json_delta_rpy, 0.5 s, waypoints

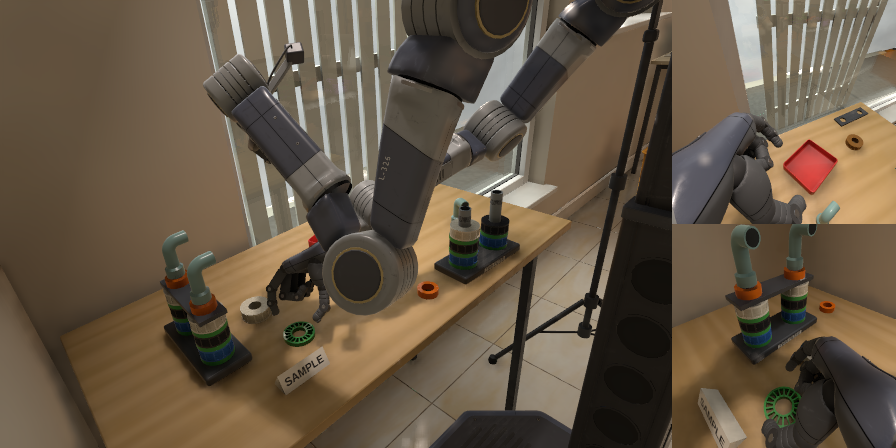R 320 335 51, -30 52 -80, 86 50 0, 43, tips 15 7 119, 15 87 120, 6 43 74, -10 40 66, -22 39 59. L 423 202 283, -10 -59 -80, -98 17 0, 43, tips 15 -7 119, 15 -86 120, 6 -44 74, -10 -40 66, -21 -39 60. Base. Camera -208 634 534, 70 -54 -46, -65 -76 -9

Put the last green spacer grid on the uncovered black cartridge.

{"right": {"position": {"x": 1.3, "y": 0.0, "z": -10.4}, "rotation": {"roll": 0.0, "pitch": 0.0, "yaw": 0.8}, "grip": 0.44, "thumb": {"thumb_x": -0.1, "thumb_y": -0.1, "thumb_z": 0.0}, "index": {"index_x": -0.1, "index_y": 0.1, "index_z": 0.0}, "middle": {"middle_x": 0.0, "middle_y": 0.3, "middle_z": -0.9}, "ring": {"ring_x": 0.0, "ring_y": 0.9, "ring_z": 0.1}, "little": {"little_x": 0.5, "little_y": 0.2, "little_z": -1.0}}, "left": {"position": {"x": -0.4, "y": -0.3, "z": 0.1}, "rotation": {"roll": 0.0, "pitch": 0.2, "yaw": -0.2}, "thumb": {"thumb_x": -0.1, "thumb_y": 0.2, "thumb_z": 0.0}, "index": {"index_x": 0.0, "index_y": -0.6, "index_z": 0.3}, "middle": {"middle_x": 0.0, "middle_y": 0.5, "middle_z": -0.4}, "ring": {"ring_x": 0.0, "ring_y": -0.1, "ring_z": -0.5}, "little": {"little_x": 0.3, "little_y": 0.1, "little_z": 0.0}}, "base": {"forward": 0.0, "left": -0.1, "turn_left": 0.0}}
